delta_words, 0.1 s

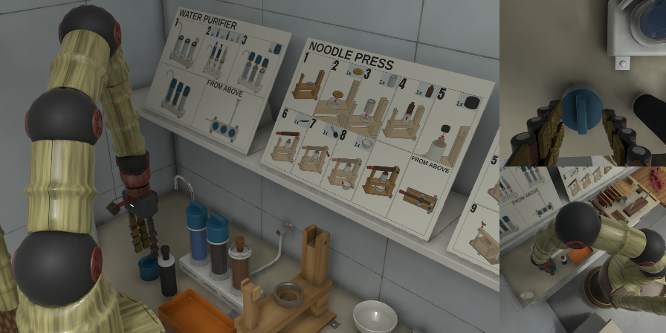R -291 897 1167, 4 100 -2, 72 -5 -69, 45. Camera 992, 0 48 88, 100 1 0

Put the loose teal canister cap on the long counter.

R right 9 up 41 near 3 tipaway 3 tipright 2
